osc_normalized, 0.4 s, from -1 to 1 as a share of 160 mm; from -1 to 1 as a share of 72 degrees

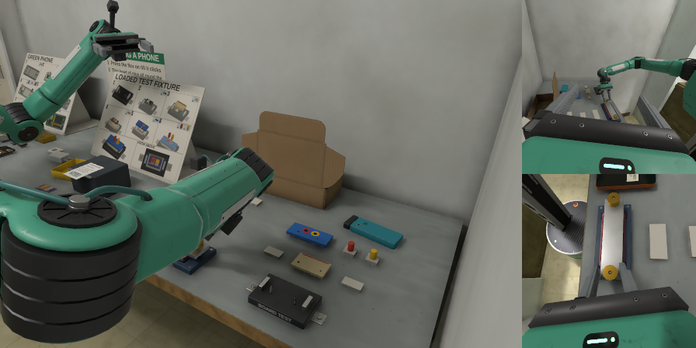R 569 -256 60, -31 47 -83, 83 55 0, 38. L 605 173 380, -1 -100 -8, -100 1 -2, 110. Camera 317 -842 517, 52 73 -44, 82 -57 1

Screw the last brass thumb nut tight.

[0.001, 0.004, -0.005, -0.149, -0.092, 0.001, 0.31, 0.000, 0.000, 0.000, 0.000, 0.000, 0.000, -1.00]
